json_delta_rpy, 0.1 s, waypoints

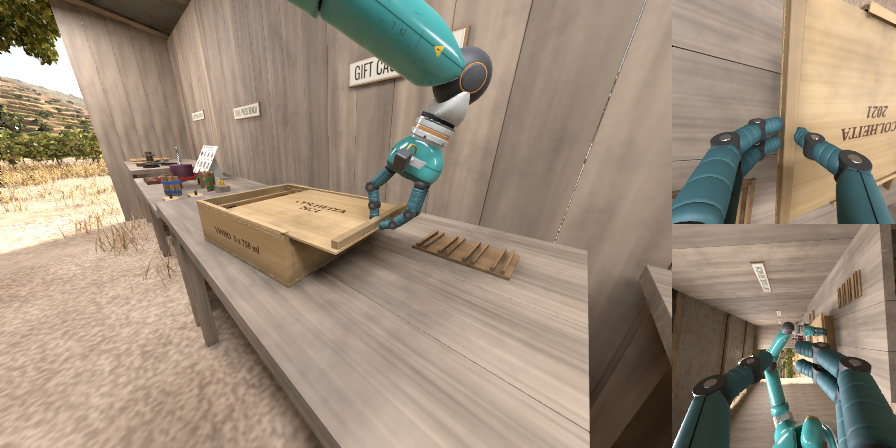R 465 -279 350, 34 94 0, 0 0 -100, 24, tips 0 -21 145, 12 20 147, -12 20 146. L 513 289 116, -15 36 -92, -12 92 38, 10, tips 0 18 145, 12 -9 146, -12 -10 146. Base. Head 46 21. Camera 173 67 253, 65 67 -35, 72 -70 0

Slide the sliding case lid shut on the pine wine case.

{"right": {"position": {"x": -0.7, "y": -0.8, "z": -0.1}, "rotation": {"roll": -0.8, "pitch": 0.2, "yaw": 0.1}, "thumb": {"thumb_x": 0.0, "thumb_y": 0.7, "thumb_z": -0.3}, "index": {"index_x": 0.0, "index_y": 0.3, "index_z": -0.2}, "middle": {"middle_x": 0.0, "middle_y": 0.3, "middle_z": -0.3}}, "left": {"position": {"x": -8.1, "y": 77.7, "z": 0.0}, "rotation": {"roll": -1.2, "pitch": 1.9, "yaw": 0.7}, "grip": 0.00, "thumb": {"thumb_x": 0.0, "thumb_y": -31.7, "thumb_z": -18.8}, "index": {"index_x": 0.0, "index_y": 20.5, "index_z": -10.2}, "middle": {"middle_x": 0.0, "middle_y": 20.7, "middle_z": -9.5}}, "base": {"forward": 0.6, "left": 0.2, "turn_left": 0.0}, "head": {"pan": -0.1, "tilt": 0.0}}
